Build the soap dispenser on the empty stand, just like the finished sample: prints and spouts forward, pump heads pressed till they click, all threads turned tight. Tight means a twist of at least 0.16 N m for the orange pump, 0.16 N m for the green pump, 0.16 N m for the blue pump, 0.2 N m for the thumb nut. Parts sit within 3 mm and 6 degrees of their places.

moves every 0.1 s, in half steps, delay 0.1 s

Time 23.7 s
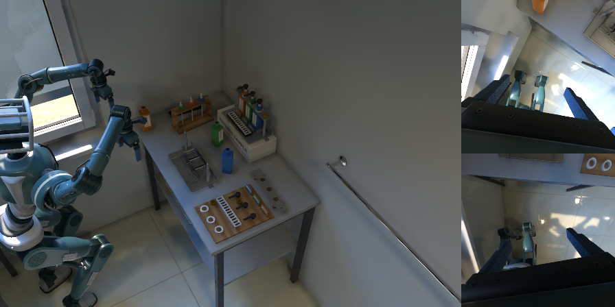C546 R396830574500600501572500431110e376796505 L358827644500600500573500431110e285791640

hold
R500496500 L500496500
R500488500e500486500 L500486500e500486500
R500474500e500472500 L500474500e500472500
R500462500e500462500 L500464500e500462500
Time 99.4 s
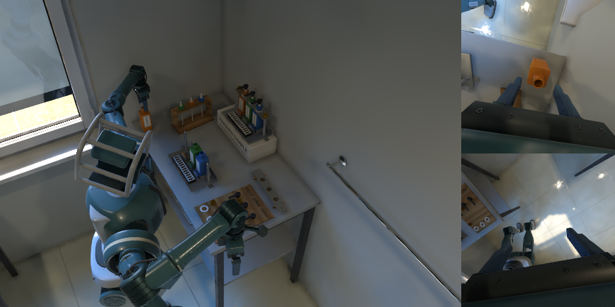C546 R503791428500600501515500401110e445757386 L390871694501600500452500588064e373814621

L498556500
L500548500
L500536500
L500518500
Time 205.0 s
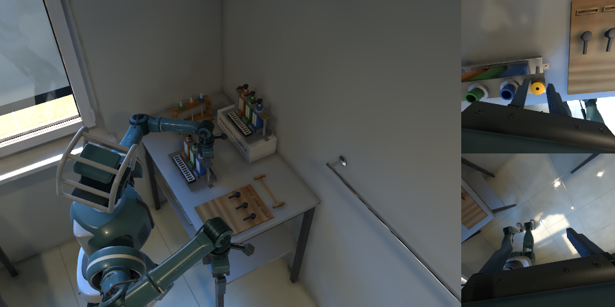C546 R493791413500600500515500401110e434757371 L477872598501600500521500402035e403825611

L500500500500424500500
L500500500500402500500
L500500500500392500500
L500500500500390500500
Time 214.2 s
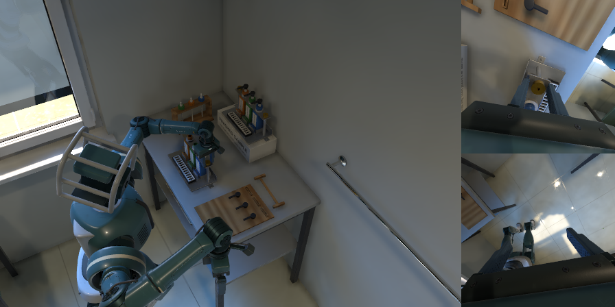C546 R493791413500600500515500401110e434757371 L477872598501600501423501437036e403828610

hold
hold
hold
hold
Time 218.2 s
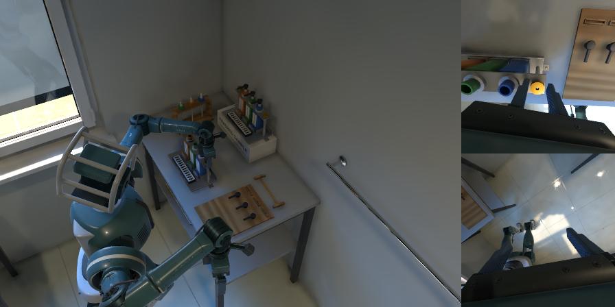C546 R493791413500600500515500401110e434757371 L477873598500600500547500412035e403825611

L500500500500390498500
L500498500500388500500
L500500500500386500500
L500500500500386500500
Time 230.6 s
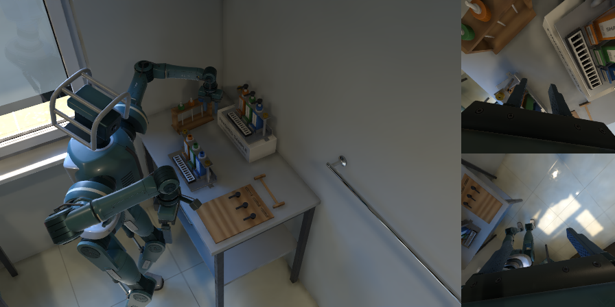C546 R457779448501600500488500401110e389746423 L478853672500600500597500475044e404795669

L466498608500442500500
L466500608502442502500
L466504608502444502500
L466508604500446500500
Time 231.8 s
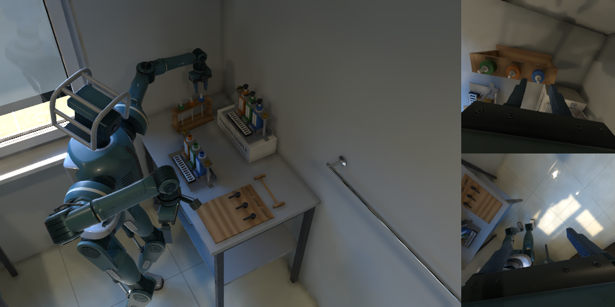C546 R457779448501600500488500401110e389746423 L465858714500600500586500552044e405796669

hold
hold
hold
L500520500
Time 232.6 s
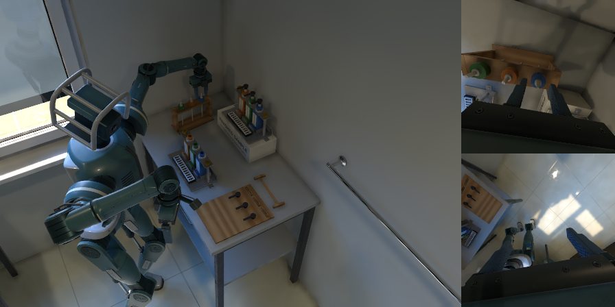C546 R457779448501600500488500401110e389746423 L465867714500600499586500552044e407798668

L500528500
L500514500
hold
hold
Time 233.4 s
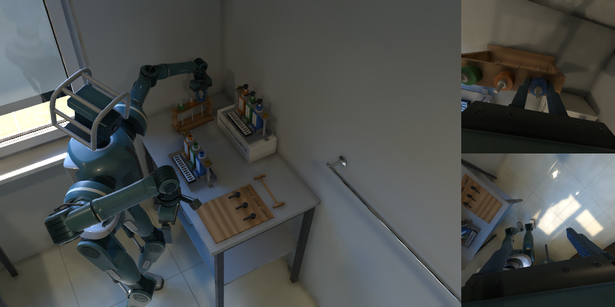C546 R457779448501600500488500401110e389746423 L465872714500600499586500552033e408801668

hold
hold
hold
hold
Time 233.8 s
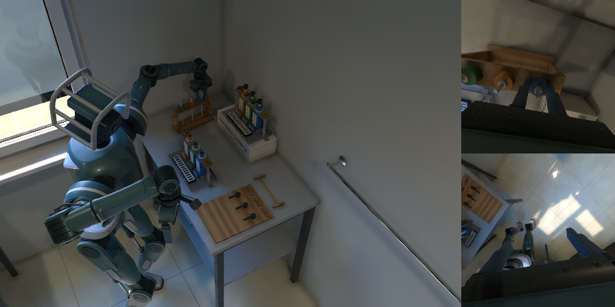C546 R457779448501600500488500401110e389746423 L465872714500600499586500552032e408801668

L500470500
L500438500
L500408500
L500394500
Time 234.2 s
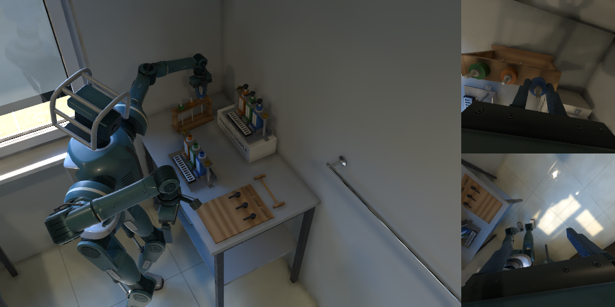C546 R457779448501600500488500401110e390746423 L465863714500600499586500552032e407798669

L500392500
L500402496500498500500
L500426482500488500500
L502450462500474500500e482488504
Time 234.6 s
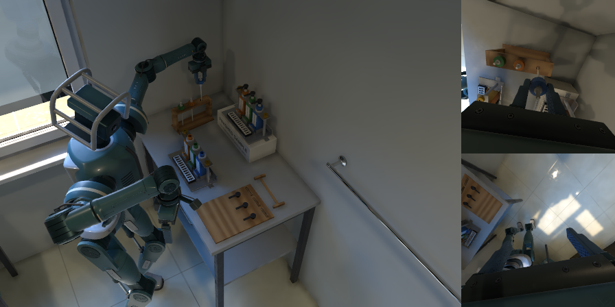C546 R457779448501600500488500401110e389746423 L465841714501600500585500553032e405796669

L507464429500450500500e464472502
L506472401500428500500
L503480385498418500500
L504484381496416500500
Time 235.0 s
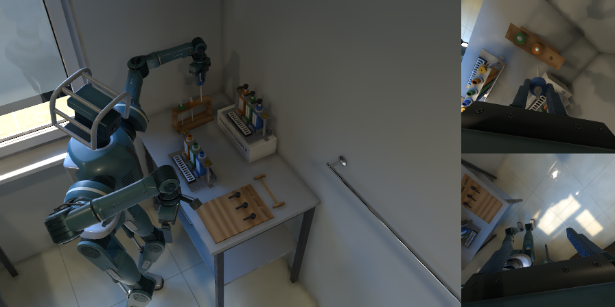C546 R457779448501600500488500401110e390745423 L466833697500600501556499583032e398789669

L506486381498414500500
L508488381498414500500
L508490379498414500500
L508492379498414500500
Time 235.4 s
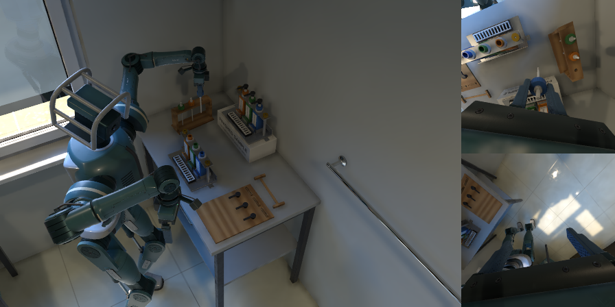C546 R457779448500600500488500401110e390745423 L467830671500600500495500600032e392784668

L508496381498414500500e522518504
L508496381498414500500
L507496383498416500500
L507500383498416500500
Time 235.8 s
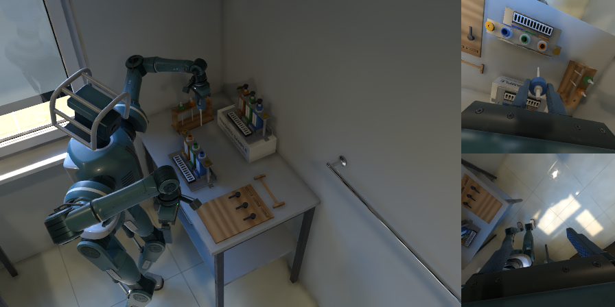C546 R457779448501600500488500401110e389746423 L468828646500600500436500577032e397787668

L507504387498418500500
L507506391498420500500e603594482
L506508401498428502500e596570472
L505512411500438502500e576538474
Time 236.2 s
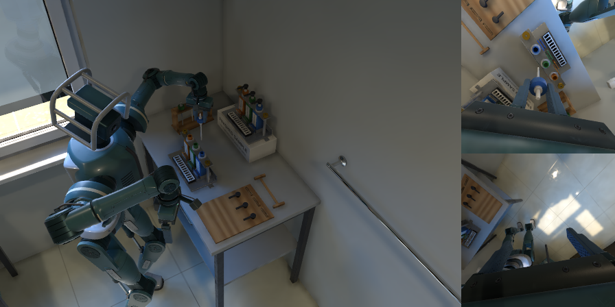C546 R457779448500600500488500401110e390746423 L469829619500600500402500522032e419807665

L502516438500454500500e546516481
L501516466498474500500e521506490
L501514486498488500500e502500500
L502512496e498492500
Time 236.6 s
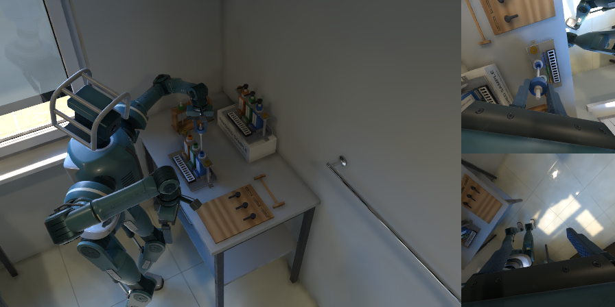C546 R457779448501600500488500401110e390746423 L470832610500600500400500499032e426809663

Le492494505
L500502500
hold
hold
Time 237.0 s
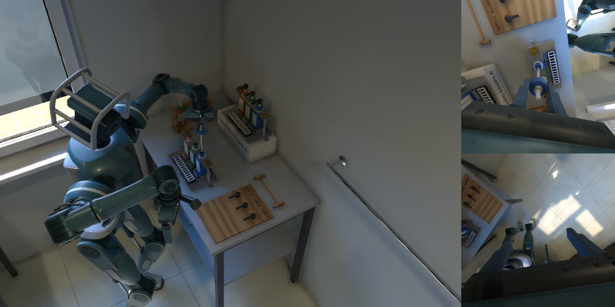C546 R457779448501600500488500401110e389745423 L470834610500600500400500498032e425808663

hold
L498508500
L498516500
L500520502
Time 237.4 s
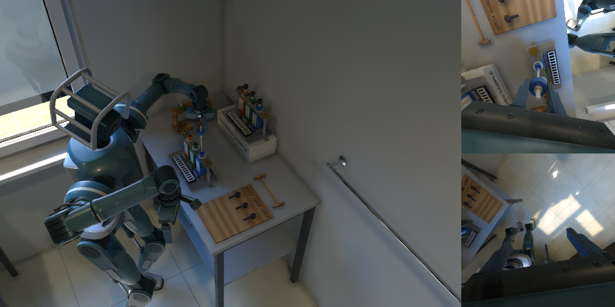C546 R457779448501600500488500401110e389745423 L470835610500600500400500498032e424808663

L500528502
L500556500
L500584500
L500602500
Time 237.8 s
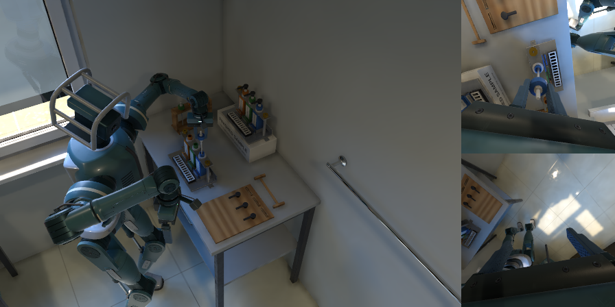C546 R457779448501600500488500401110e389745423 L470844610500600500400500498032e422808664

L498602500
L498578500
L500546500
L500520500
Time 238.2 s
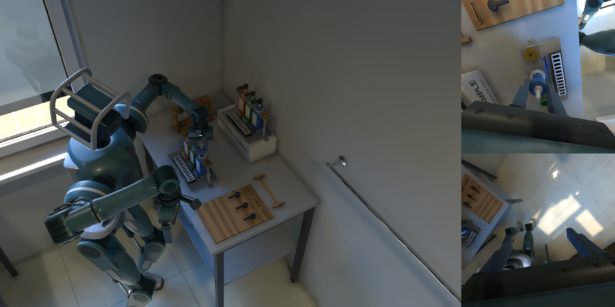C546 R457779448501600500488500401110e389745423 L470863610500600500400500498032e418810665

L500506500
hold
hold
hold
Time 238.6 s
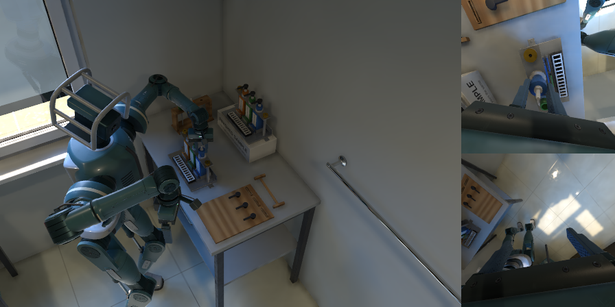C546 R457779448501600500488500401110e389745423 L470865610500600500400500498032e418811665

hold
L500506500
L502514500502500500500
L502518500
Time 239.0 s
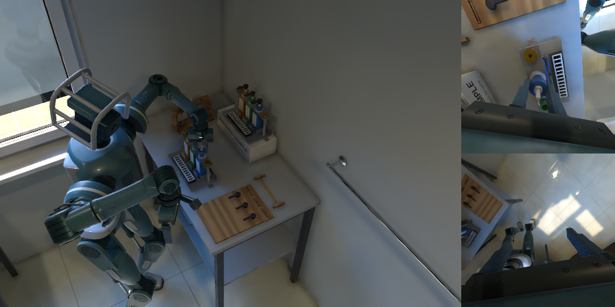C546 R457779448501600500488500401110e389745423 L470866610500600500400500498032e418811665

L500518500
L498512500
hold
hold
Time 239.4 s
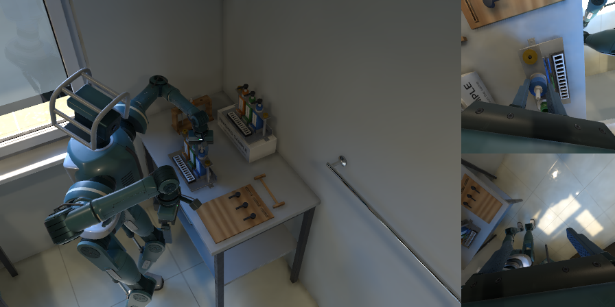C546 R457779448501600500488500401110e390745423 L470868610501600501400501498032e418812665

hold
L500504500500524502500
L500504500500552502500
L500504500500582502500
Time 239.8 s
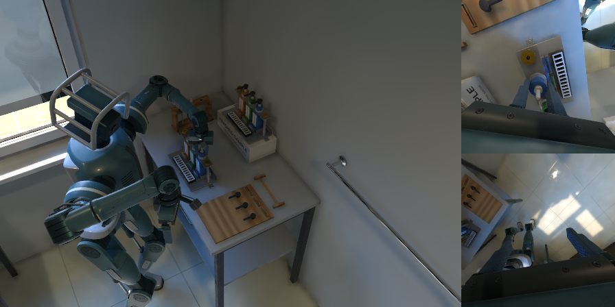C546 R457779448501600500488500401110e389745423 L470868610501600501401500511032e419812665

L500504500498604502500
L498504500498614502500
L498504500500616500500
L498504500500616500500
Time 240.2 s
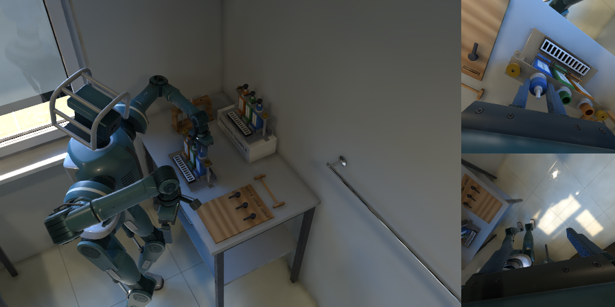C546 R457779448501600500488500401110e389745423 L470869610501600500435500576032e419812665

L500504500500618502500
L500504500500618502500
L498504500500618502500
L498504502500618500500
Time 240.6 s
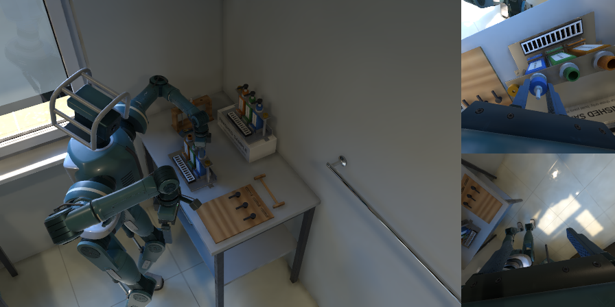C546 R457779448501600500488500401110e389745423 L470869610500600500517500599032e419812665

L498504502500618500500
L500504500500618500500
L500504500502618500500
L500504500500618500500e502496500
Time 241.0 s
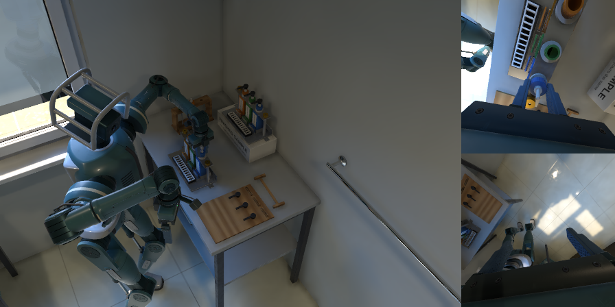C546 R457779448501600500488500401110e389745423 L470869610500600500587500550032e418812665

L500504502500616500500
L500504502500616500500
L500504500500618500500
L500504500500618500500
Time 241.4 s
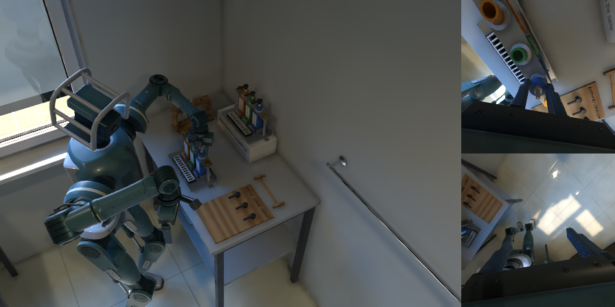C546 R457779448501600500488500401110e389746423 L470869610500600500594500467032e419811665

L500504500500618500500
L500504500500618500500
L500504500500618500500
L500504500500616500500
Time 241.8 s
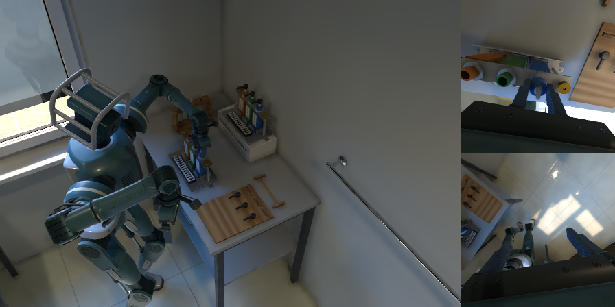C546 R457779448501600500488500401110e389746423 L470869610500600500525500403032e419811665

L502504500500614500500
L502504500500594500500
L500504500500568500510
L500504500498538500509
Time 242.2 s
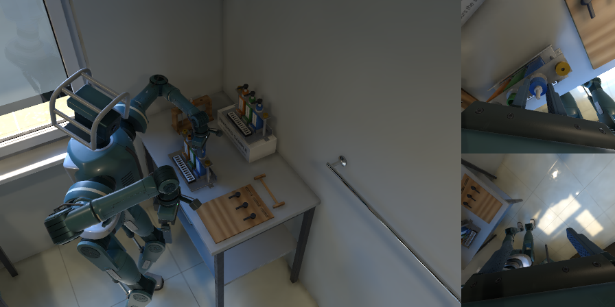C546 R457779448501600500488500401110e389746423 L470869610500600501458501409032e419811665

hold
L500500500500502500500
L500498500500496500500
L500498500500478500500
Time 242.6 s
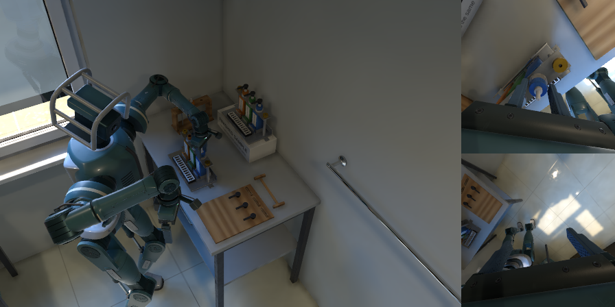C546 R457779448501600500488500401110e389746423 L470870610500600500453500412041e419811665

L500500500500454500500
L500500500502426500500
L500500500502404500500e504494500
L500500500500396500500
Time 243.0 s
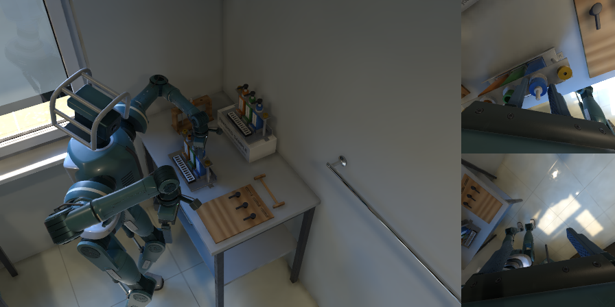C546 R457779448501600500488500401110e389746423 L470870610500600501503501400041e419811665

L502498500500394500500
L500500500500392500500
L500500500500392500500
L500500500500394500500
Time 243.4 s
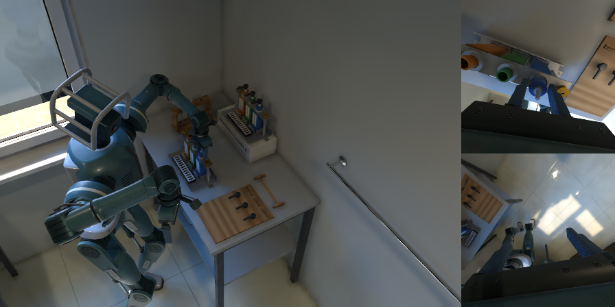C546 R457779448501600500488500401110e389746423 L470869610500600500567500426041e419811665

L500500500500394500500
L500500500500392498500
L500500500502392498500
L500500500500394500500
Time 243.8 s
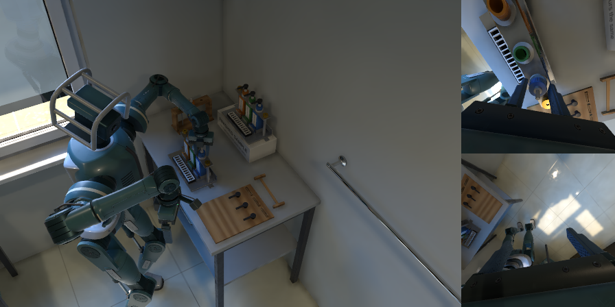C546 R457779448501600500488500401110e390746423 L470869610501600500600499497041e419811665

L500500500500394500500
L500500500500394500500
L500500500500394500500
L500500500500392500500
